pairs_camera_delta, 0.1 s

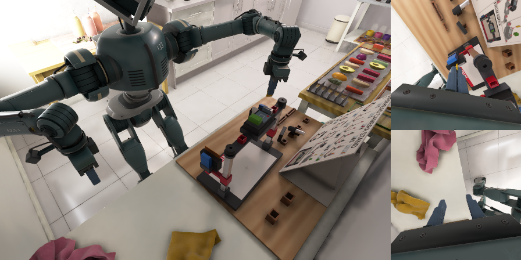R -298 125 615, 0 70 71, -67 -53 52, 48. L 291 -152 831, 0 71 71, 2 71 -70, 1. Base. Camera 1544, 0 -70 -71

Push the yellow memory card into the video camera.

R: position x=+0 y=+1 z=+0 rotation rx=+0.1 ry=+0.0 rz=+0.0 | L: position x=-20 y=+16 z=-59 rotation rx=+0.0 ry=+12.1 rz=+11.6 grip=+1 | base forward=+0 left=+0 turn_left=+0.0
